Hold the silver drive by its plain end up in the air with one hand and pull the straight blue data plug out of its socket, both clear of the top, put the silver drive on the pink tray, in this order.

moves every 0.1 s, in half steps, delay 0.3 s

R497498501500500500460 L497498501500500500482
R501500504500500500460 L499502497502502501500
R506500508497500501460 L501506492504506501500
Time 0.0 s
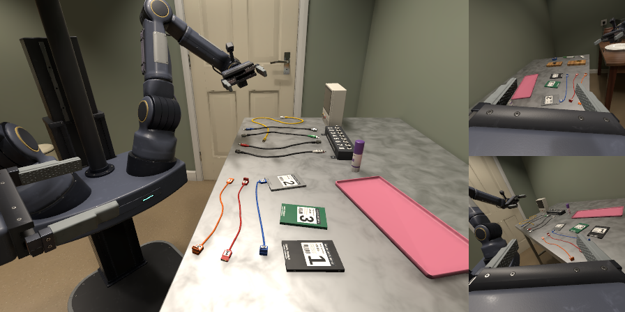C525 R449545327566510575571524434110e367489326 L510531456525511404407531479110e434479493

R513500517496500501500 L506514483505514504500
R519500525493502502500 L511522474509522505500
R529502535491502503460 L513528466515528507500
R536504543488502504460 L513532460516532508500
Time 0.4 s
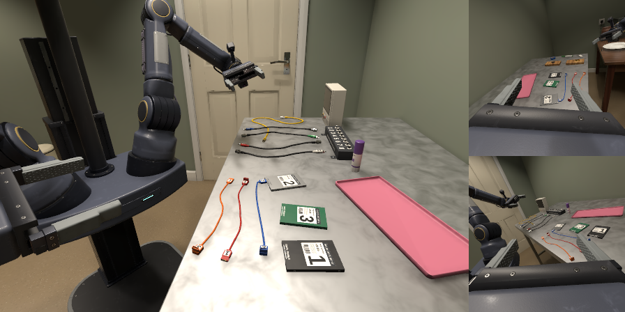C525 R450545328566511574571524434103e368489326 L510532455523513403406531482092e436479492

R542504552488502504465 L514536458518534508500
R546506557485504506500 L516538457519534506500
R546506557485504506500 L516536459520534504500
R548504560485502506500 L516536459520534502500
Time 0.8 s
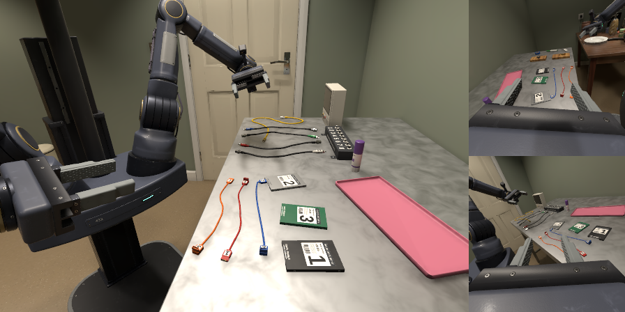C525 R457546336566518573570521431046e369487329 L513538447501523403404526505092e447480492

R546504557485502506500 L516536459521534501500
R546504557485502506500 L518536459521534499500
R546504557485502506500 L518536459521534499500
R546506557485502506500 L517536461520534496500
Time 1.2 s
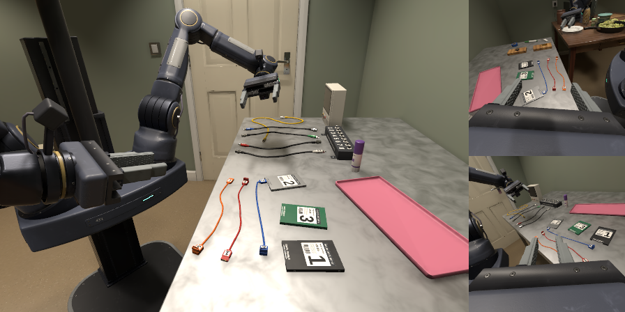C525 R467547348567527569568517428032e371483334 L517546439477535409407520531092e460488500

R546506557485502506500 L517536461521534494500
R545504557485502506500 L517536461521534494500
R545502555485502506500 L519536460520534492500
R547504555487502508500 L521536461518534491500
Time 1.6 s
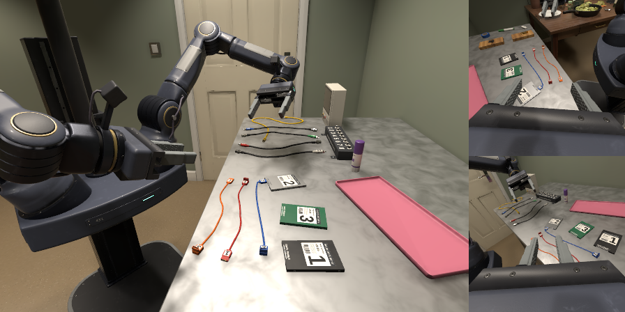C525 R477548360566537565566512426032e376481338 L521554430456548424419515556092e476498502

R546504557487502508500 L521536461518534489500
R544504552487502506500 L521538461519534487500
R534502545488500504500 L521538461518534485500e563546443
R526502536491500503500 L524538459516534484500
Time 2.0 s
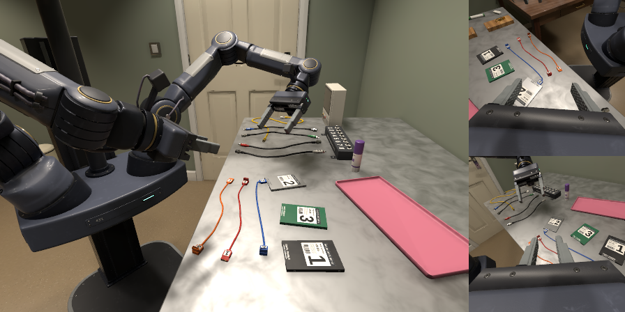C525 R488550372565547560565508424032e382480342 L526562422442560444436509576092e492507495

R518500527495500503500 L526538460514534483500
R511500516497502501500 L526536460512534483500e546544431
R506498508497500501500 L525534462512530483500e540546435
L524530466509528484500
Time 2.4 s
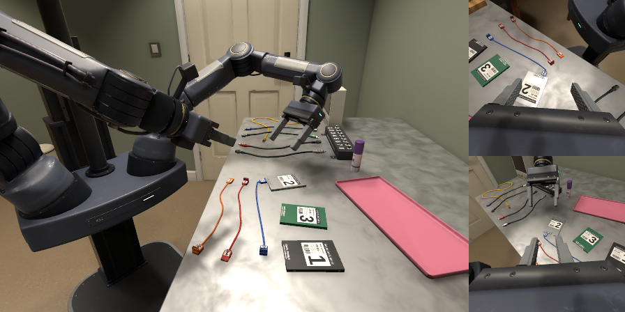C525 R495550381563554556564504424032e389479348 L532570414438571467457504590092e505516483

L518524472507524485500e521528448
L511516480503516490500e516532470
L505508491502508494500e512532489
R497498501 Le506514496
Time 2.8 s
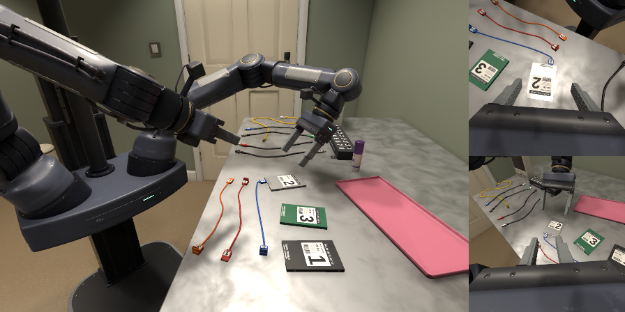C525 R496550382562555555564504423032e391479350 L537577407441580486478501598092e514524469

L498498499
hold
L498498499
hold
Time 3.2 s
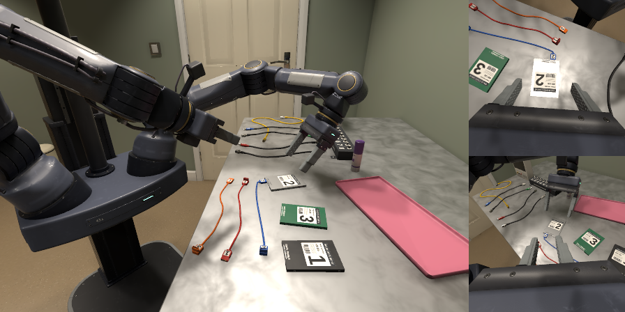C525 R496550382563555555564504423032e391479350 L539579405443582491484500599092e516529465

hold
R496498501 L496496501
hold
R496496501
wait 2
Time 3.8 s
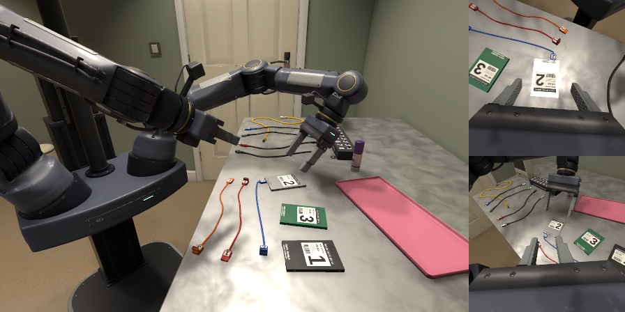C525 R496551382562555555564504423032e391479350 L539579405443582491484500599092e516529465

L496508501
L496520499
L494536498
L494544498
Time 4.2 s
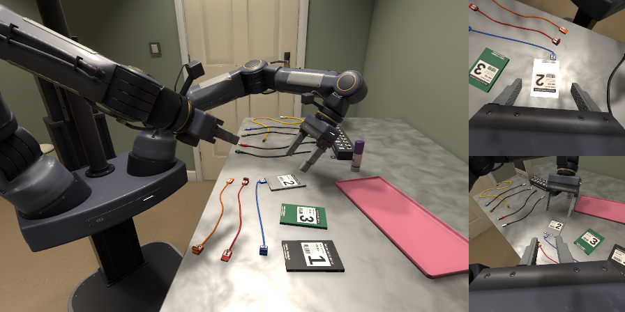C525 R496550382563555555564504423032e391479350 L539579405443582491483500599092e516529465

L496544499
L496536499
L498526499
L497522501
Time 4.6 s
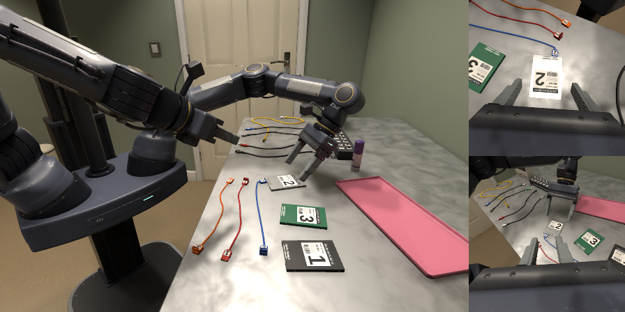C525 R496550382563555555564504423032e391479350 L538587404443582491484500599092e517532466

L497512501
hold
L498498499500500500460
L498498499500500500460
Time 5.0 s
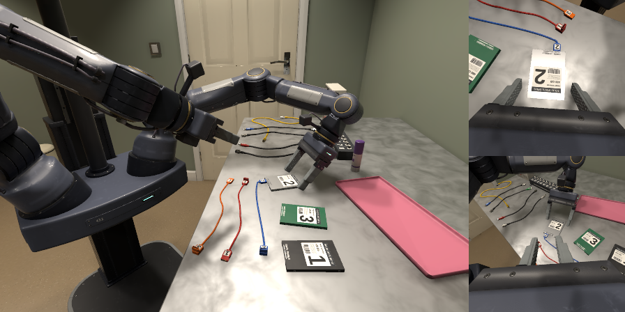C525 R496550382563555555564504423032e391479350 L538593404443582491484500599092e517535466

L498498499501500498460
hold
L496498501500500500460
L496498501500500500460
L497498501500500500490
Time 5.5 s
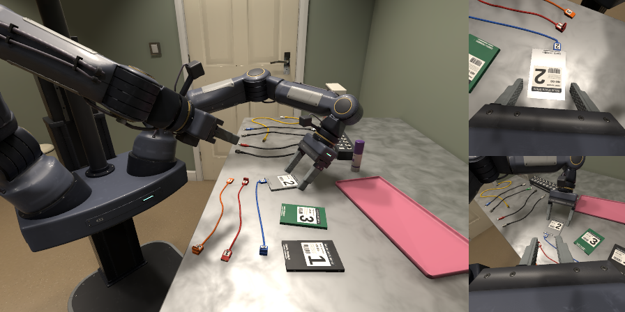C525 R496550382563555555564504423032e391479350 L538593404443582490483500599081e518535466

L497498501500500500490
L498498499500500500490
hold
hold
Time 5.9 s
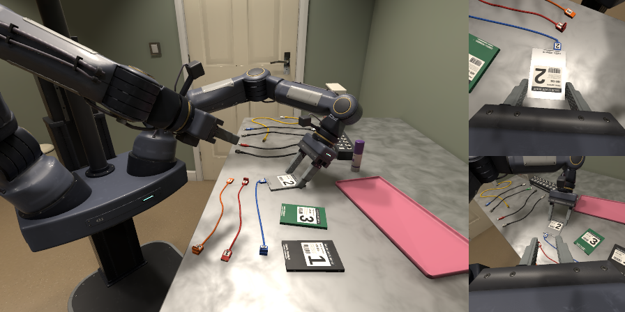C525 R496550382563555555564504423032e391479350 L538593404443582490483500599069e517535466

hold
hold
R501500504 L496486501
R505500510497500501500 L495472503500498500500
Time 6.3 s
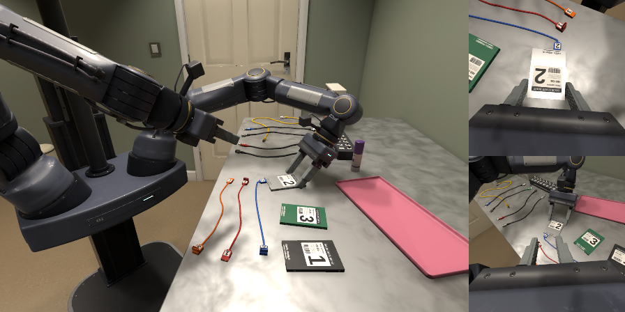C525 R496550382563555555564504423032e391479350 L538593404443582490483500599069e517535466

R515502520495500503500 L496454507500488500500
R522502528492502504500 L494442511500480500500
R533508540492502506500 L491442516500470500500
R540512545490500505500 L487450519500464500500
R542524545490500505500 L489456522500462500500
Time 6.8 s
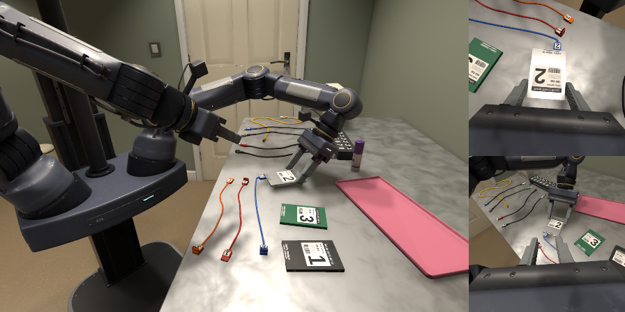C525 R498550384562556555564503423032e393479352 L538588405444582489480500598069e517533468

R539530542492500504500 L489458520499462502500
R531534533 L490460518499464502500
R522532524497500501500 L492466518500468500500
R511522512 L494474513500478500500
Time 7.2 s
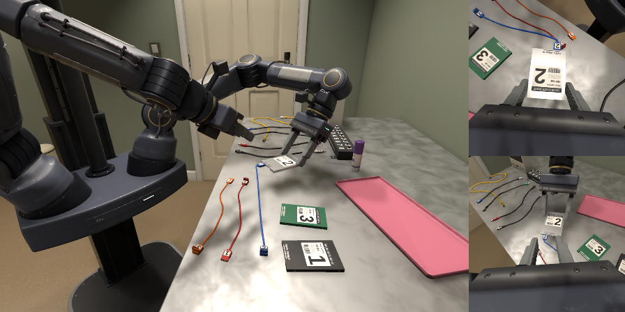C525 R506554393560562550564501423032e401480359 L536578409448582476458500591069e511524478

R506514508 L495484509500486500500
L495492503
hold
hold
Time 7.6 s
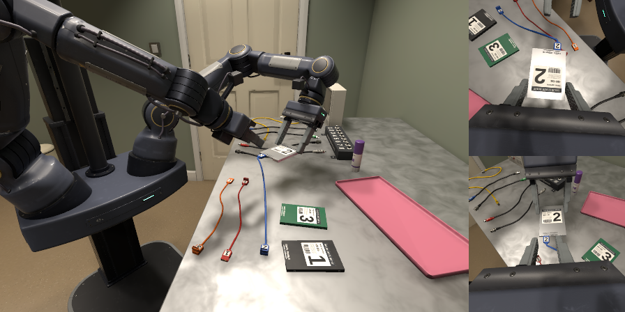C525 R511560399559565549564500423032e409484363 L535571412455582465438500579069e504517486

hold
R503508505
R507520511
R513532517
R515534518503500499500
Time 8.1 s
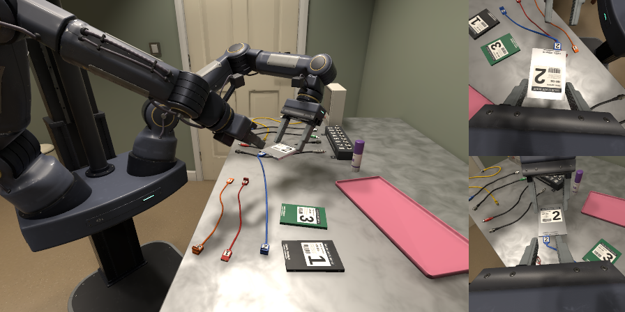C525 R512561399559564549564500423032e410484363 L534570412456582464436500577069e503516487

R511532516
R508524509
R503512505
hold
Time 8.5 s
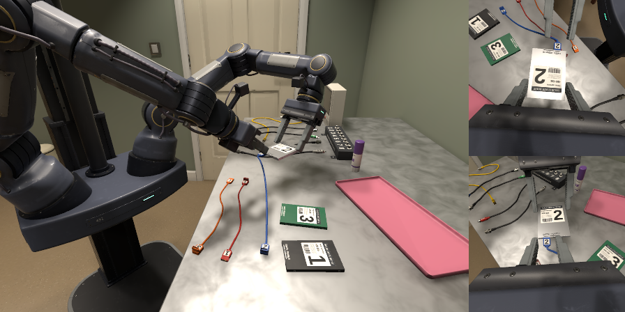C525 R515567402559564549564500423032e414488363 L535570412456582464436500577069e504516487

hold
R496498499500500500468
hold
hold
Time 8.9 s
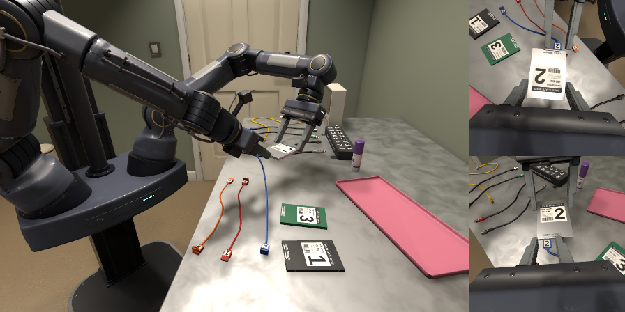C525 R516570403559564550564501423032e417490362 L535570412456582464436500577069e504516487

R497498501
hold
hold
hold
hold
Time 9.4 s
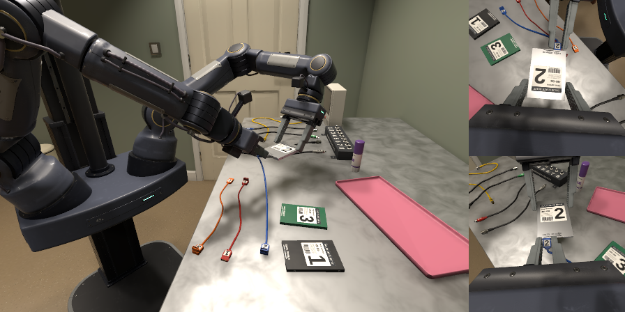C525 R516570403559564550564501423015e417490362 L535570412455582464436500577069e504516487

R493498496
R486498491
R481498487
R476500484
R473500481
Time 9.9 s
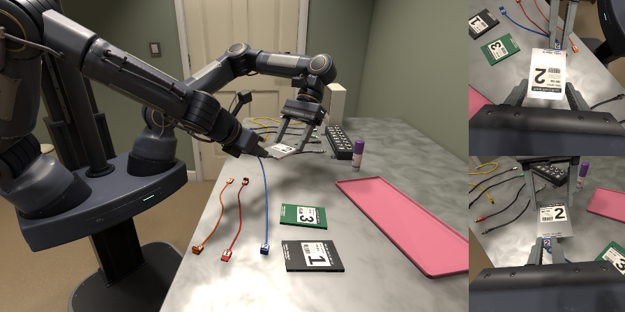C525 R516570403559564550564501423014e417490362 L534570412455582464437500577069e504516487

R475498481
R482498486
R485500489
R489498494
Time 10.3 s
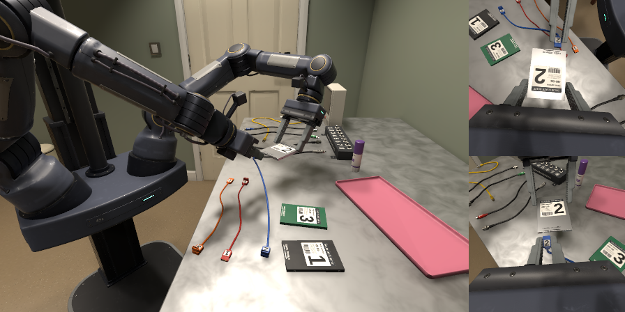C525 R512570400559564550564501423014e414489359 L535570412455582464436500577069e504517487

hold
R496498499 L497498501
hold
hold
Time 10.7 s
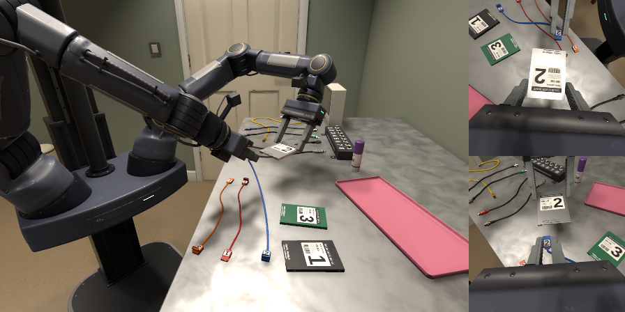C525 R510570398559564550564501423014e412488357 L535570412456582464436500577069e504516487

hold
R499502502500502500500 L504498495500496500500
R503506503500504500500 L512498489500490500500
R506512508498506499500 L523500480500480500500
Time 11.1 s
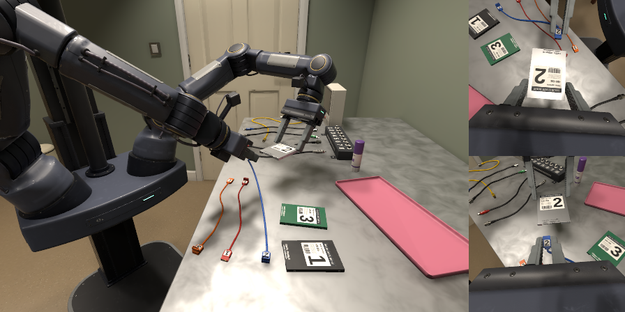C525 R510570398559564550564501423014e412488357 L535570412455582464436500577069e504516487

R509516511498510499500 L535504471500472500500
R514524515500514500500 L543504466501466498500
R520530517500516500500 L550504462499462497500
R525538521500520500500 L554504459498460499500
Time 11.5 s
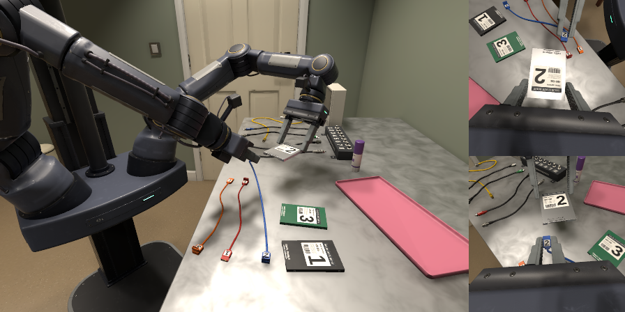C525 R511572399560564548562501422014e413488357 L538571410458582461431500572069e504517486

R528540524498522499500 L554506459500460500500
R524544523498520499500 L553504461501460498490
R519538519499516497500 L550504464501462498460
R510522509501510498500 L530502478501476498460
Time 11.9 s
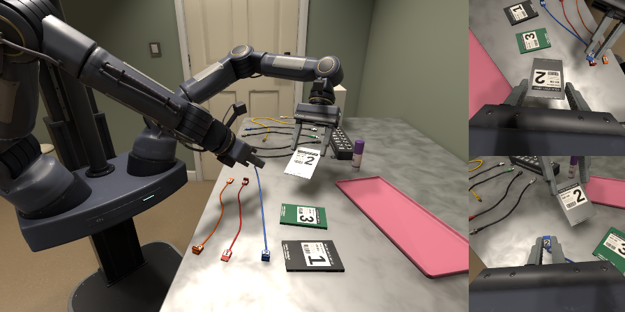C525 R515578402565564541553501415014e418492360 L548572403470582451415500552064e507518483

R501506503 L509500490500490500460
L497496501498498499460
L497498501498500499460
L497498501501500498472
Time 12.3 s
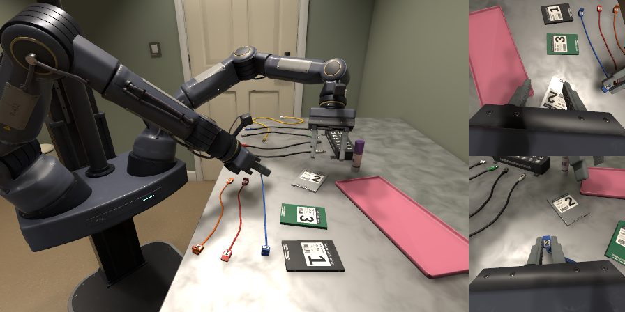C525 R520586406569564533543500410014e424498360 L558573396482582446405500530057e509519479

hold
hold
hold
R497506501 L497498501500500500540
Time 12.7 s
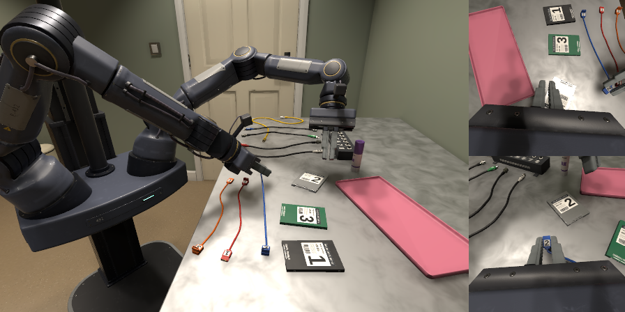C525 R519586406569564533542500409014e424498360 L558573396483582445404500529000e508519479

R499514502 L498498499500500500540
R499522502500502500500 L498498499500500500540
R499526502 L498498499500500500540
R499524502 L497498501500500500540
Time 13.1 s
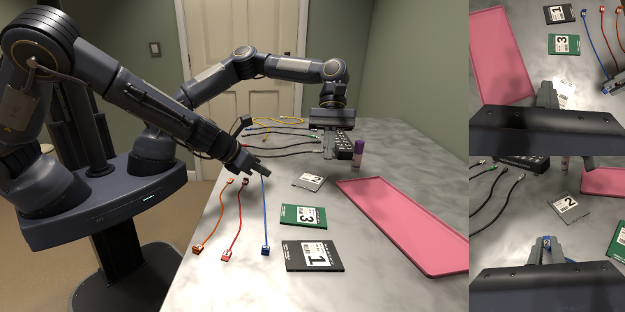C525 R519587406569564532542500409014e425499360 L558573396483582445404500529000e508519479

R500516500 L497498501500500500540
R498508499 L496498501500500500540
L496498501500500500540
L498498499500500500530
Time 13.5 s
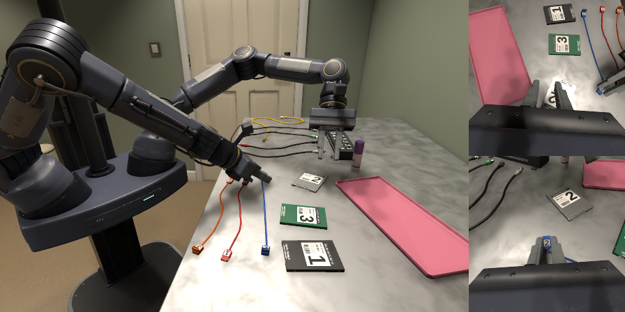C525 R520592407570564532542500409014e427504356 L558573396483582445404500529035e508519479

hold
hold
R496502499500500500516
hold
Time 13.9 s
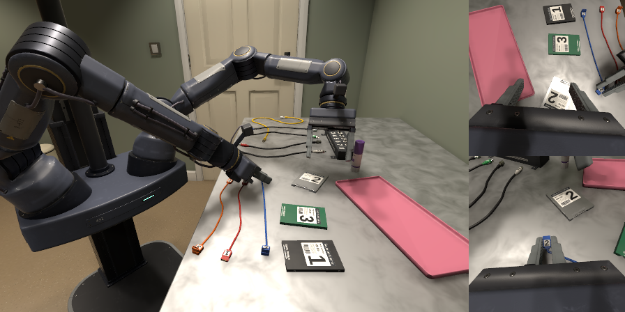C525 R520592407570564532542500409014e428505355 L558573396483582445404500529087e508519479

hold
R496502501
R494500506499500502500
R494492504 L494498504500504500500
